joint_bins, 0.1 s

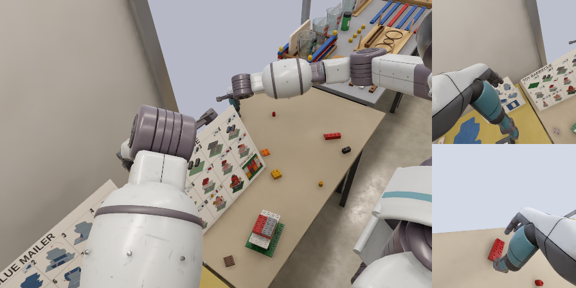R joints 70 38 -70 78 27 -76 84, 840 -308 58, 0 -1 -100, 76 -64 1, 50, tips 22 10 153, 22 106 155, 8 54 93. L joints 105 80 -66 134 78 -86 53, 521 328 505, 0 0 -100, -100 0 0, 119, tips 22 14 152, 30 -130 154, 6 -130 154. Torso joints 535. Base. Camera 110 517 1052, 50 -46 -74, -76 -64 -12

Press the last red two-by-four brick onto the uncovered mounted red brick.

127 127 128 127 127 129 128 107 128 128 128 128 128 128 128 128 128 128 128 128 128 128 128 128 255 128 128 128 128 128 128 128 128 128 128 128 128 128
